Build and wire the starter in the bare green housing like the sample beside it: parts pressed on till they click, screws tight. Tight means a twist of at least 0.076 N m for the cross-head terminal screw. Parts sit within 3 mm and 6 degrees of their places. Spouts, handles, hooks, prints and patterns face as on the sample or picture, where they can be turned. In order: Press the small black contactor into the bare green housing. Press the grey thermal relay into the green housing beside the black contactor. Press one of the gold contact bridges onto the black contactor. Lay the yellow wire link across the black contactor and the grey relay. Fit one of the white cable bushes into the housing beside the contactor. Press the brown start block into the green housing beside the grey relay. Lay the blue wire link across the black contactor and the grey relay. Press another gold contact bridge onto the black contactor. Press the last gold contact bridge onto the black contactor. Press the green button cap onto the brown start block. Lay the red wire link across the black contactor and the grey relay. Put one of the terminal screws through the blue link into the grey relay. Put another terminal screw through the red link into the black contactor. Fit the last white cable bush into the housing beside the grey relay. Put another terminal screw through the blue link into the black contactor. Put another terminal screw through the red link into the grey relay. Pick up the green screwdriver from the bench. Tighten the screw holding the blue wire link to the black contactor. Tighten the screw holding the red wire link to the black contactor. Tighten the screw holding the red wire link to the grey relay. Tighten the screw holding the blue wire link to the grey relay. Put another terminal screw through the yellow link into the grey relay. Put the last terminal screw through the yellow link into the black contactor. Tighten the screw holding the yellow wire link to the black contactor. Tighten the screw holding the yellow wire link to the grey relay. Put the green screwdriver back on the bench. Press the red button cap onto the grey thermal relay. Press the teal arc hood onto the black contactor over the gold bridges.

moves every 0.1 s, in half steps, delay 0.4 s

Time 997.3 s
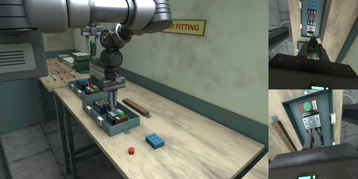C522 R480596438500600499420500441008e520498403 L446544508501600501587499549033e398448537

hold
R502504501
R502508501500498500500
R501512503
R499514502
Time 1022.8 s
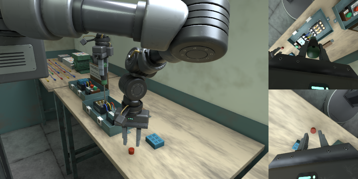C522 R504605382500600500401500515034e534505339 L469561452499600500504500600033e447452495

L500500500498370499500
L500498500500372500500
L498498499500370500500
L498500499500370500500e503512510
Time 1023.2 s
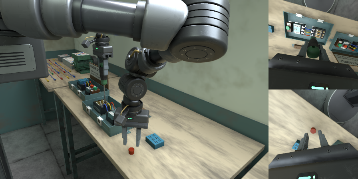C522 R504605382500600500401500515034e534505339 L469561452500600499424500565033e447455497

L498500499498370499500
L499498502500370500500e502508505
L500498500500368500500
L500504500500396500500
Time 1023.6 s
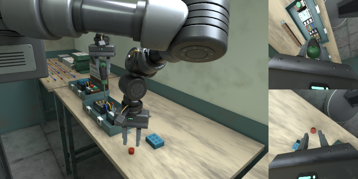C522 R504605382500600500401500515034e534505339 L469561452501600500401501483033e448457499

L498514499498446499500e504514500
L500516500500482500500e504510500
Le503506497
hold
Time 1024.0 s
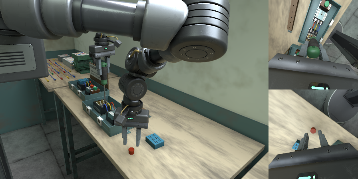C522 R504605382500600500401500515034e534505339 L469562452500600500447501415033e449460500

hold
R502500501
L499510502500508500500
L499510502500548500500
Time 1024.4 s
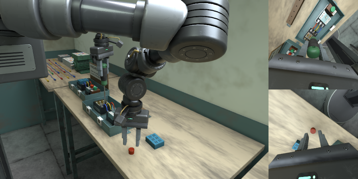C522 R504605382500600500401500515034e534505339 L469562452501600501454501411033e449460500

L499512502499592502500e501498496
L499512502499618502500e500494494
L499512502499626502500e501494492
L500512500500628500500e502498494
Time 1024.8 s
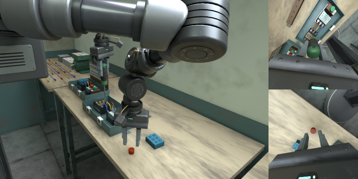C522 R504605382500600500401500515034e534505339 L469562452501600500445501417033e449460500

L500512500500628500500e503498493
L500512500500626500500e502494490
L500512500499626502500
L500512500499626502500
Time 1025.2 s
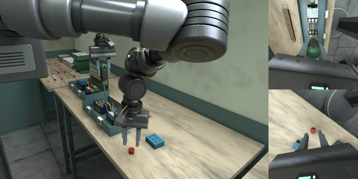C522 R504605382500600500401500515034e534505339 L469562452501600500401501483033e448458499

L500512500499628502500
L498512499499628502500e502494488
L498512499499626502500e504492484
L498512499499626502500e504492484
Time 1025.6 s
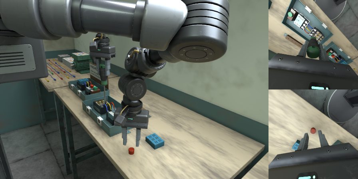C522 R504605382500600500401500515034e534505339 L469562452500600500422500562033e448455497

L498512499499628502500e503496486
L498512499499628502500e502496488
L498512499499626502500e503496486
L497512501499626502500e502496488
